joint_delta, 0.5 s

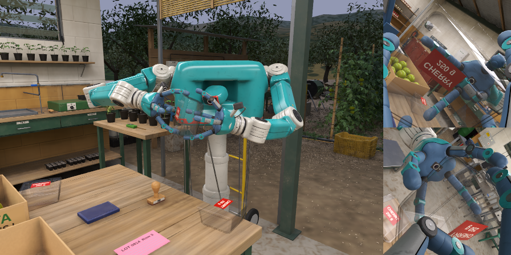R joints 46 64 -42 101 131 -32 27, 535 -172 328, 39 89 -23, 92 -37 13, 60, tips 0 23 88, 59 0 126, 0 96 108, -60 0 126. L joints 55 5 -35 58 -39 39 -97, 560 -132 324, 16 -95 26, -5 26 97, 126, tips 0 71 123, 69 0 123, 0 -71 123, -69 0 123. Torso joints 581. Camera 1351 -146 451, -98 1 -21, 1 100 0

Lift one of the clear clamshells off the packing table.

R500501501501500500500501t500500500i480500502m500500500r521500502 L500500500500500500500484t500491500i496500500m500510500r509500500
